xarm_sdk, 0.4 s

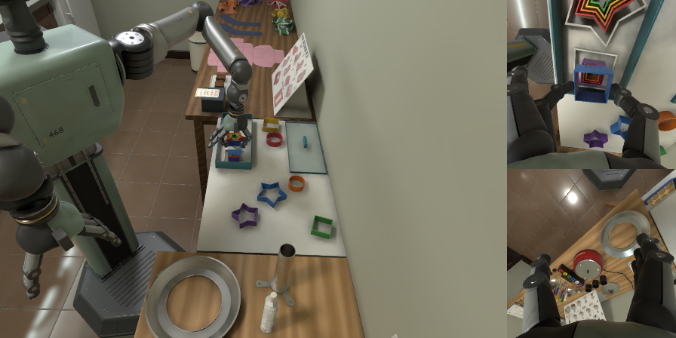R 439 -205 356, 0 0 -100, 0 100 0, 126, tips 0 -75 145, 23 74 147, 0 74 147, -23 74 147. L 244 485 90, -3 -3 -100, 75 66 -5, 52, tips 0 37 145, 23 -93 136, 0 -33 147, -23 -98 134. Base. Camera 860 -241 896, -41 58 -70, 79 61 5
right.set_servo_cartesian([439.1, -204.8, 356.0, -179.9, -0.1, 180.0])
right.set_gripper_position(850)
right.move_thumb(0.0, -75.3, 145.1)
right.move_index(23.0, 73.6, 146.7)
right.move_middle(0.0, 73.6, 146.7)
right.move_ring(-23.0, 73.6, 146.7)
left.set_servo_cartesian([244.1, 485.2, 89.5, -177.4, 0.4, 131.2])
left.set_gripper_position(352)
left.move_thumb(0.0, 37.1, 145.1)
left.move_index(23.0, -93.0, 136.5)
left.move_middle(0.0, -32.9, 146.6)
left.move_ring(-23.0, -97.7, 133.6)
base.move(0.0, 0.0, 0.0)

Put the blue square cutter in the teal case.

right.set_servo_cartesian([439.3, -204.5, 355.6, -180.0, 0.0, 180.0])
left.set_servo_cartesian([242.7, 486.3, 83.6, -177.3, 0.4, 127.6])
left.set_gripper_position(254)
left.move_thumb(0.0, 34.2, 144.1)
left.move_index(23.0, -93.7, 136.4)
left.move_middle(0.0, -28.5, 145.9)
left.move_ring(-23.0, -97.5, 133.8)
